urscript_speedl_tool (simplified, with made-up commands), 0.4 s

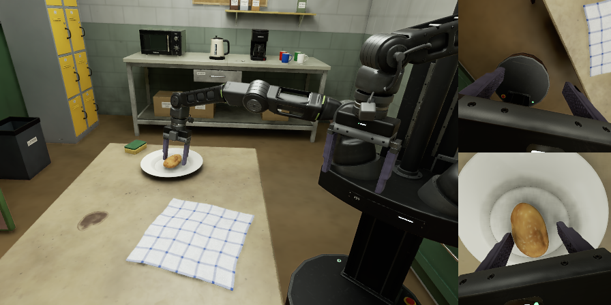R -218 582 1085, -13 99 -12, 94 8 -32, 82. L 288 316 539, 0 100 0, -72 0 69, 110. Camera 618, 2 44 90, 100 -4 0

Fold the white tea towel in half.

right: speedl(in_tool([-0.004, -0.004, -0.026, 0.00, 0.00, 0.00]), a=5)
right: rq_move(64)
left: speedl(in_tool([0.006, 0.013, 0.010, -0.01, 0.01, 0.08]), a=5)
left: rq_move(93)
